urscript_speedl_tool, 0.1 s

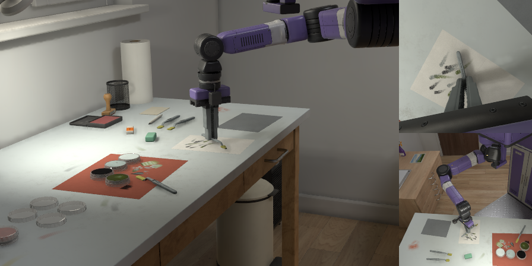R 16 537 1891, 0 100 0, 91 0 41, 8. Camera 1342, -1 27 96, 100 3 0

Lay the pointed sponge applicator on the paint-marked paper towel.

speedl(in_tool([-0.005, 0.005, 0.019, 0.00, 0.00, 0.00]), a=5)
rq_move(255)
